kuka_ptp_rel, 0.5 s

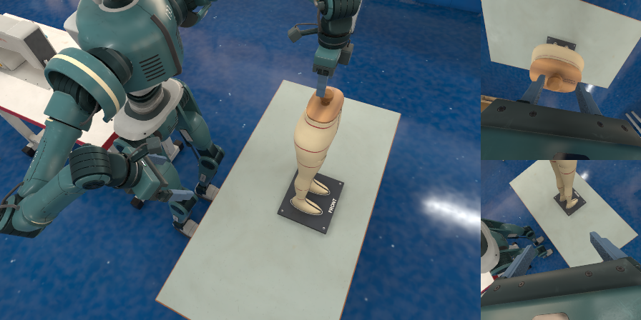R joints 3 68 28 129 -72 96 -24, 332 -297 562, 24 52 -82, 90 -43 0, 108. L joints 104 14 -82 61 -85 104 -129, 556 76 609, 3 -1 -100, -3 100 -1, 60. Torso joints 483. Base. Camera 662 -525 1175, -29 46 -84, 89 45 -6

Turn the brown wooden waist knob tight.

R: PTP_REL {A1 0.02, A2 -0.05, A3 0.01, A4 -0.21, A5 0.01, A6 0.10, A7 -0.16}
L: PTP_REL {A1 2.17, A2 24.14, A3 1.53, A4 37.80, A5 1.84, A6 -5.91, A7 13.55}
